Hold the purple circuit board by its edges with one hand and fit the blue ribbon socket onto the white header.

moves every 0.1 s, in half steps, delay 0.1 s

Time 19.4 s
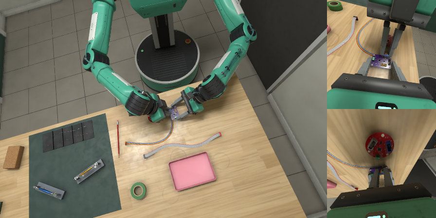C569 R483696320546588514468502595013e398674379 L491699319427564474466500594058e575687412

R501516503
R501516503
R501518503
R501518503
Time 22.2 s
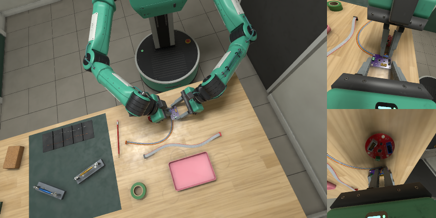C569 R483697320546588515467501595013e398675379 L491698319427564474467500594058e575686412

R501498503500500500510
R501498503500500500506
hold
hold
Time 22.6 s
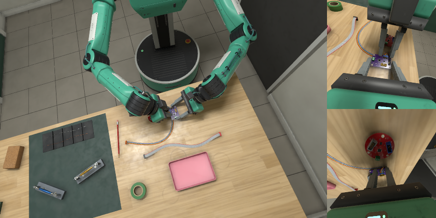C569 R483697320546588515467501595019e398675379 L491699319427564474466500594058e575687412

R499496502
R496488500
R489472498
R480448494
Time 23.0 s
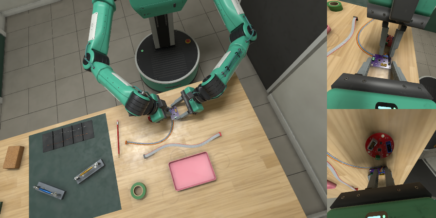C569 R482695320546588515467501594019e398673379 L490699319427563474466500594058e575687412

R471428494 L501498503500500500511
R468416491
R468418491 L501496503
R475434494 L507488504
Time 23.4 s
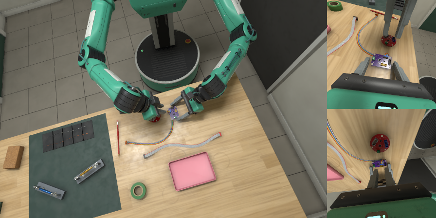C569 R476679318546587515467502595019e396665377 L491699320427564474466500594069e575687412

R483454497 L516476508
R491476499 L530458512
L541442517
L551434520
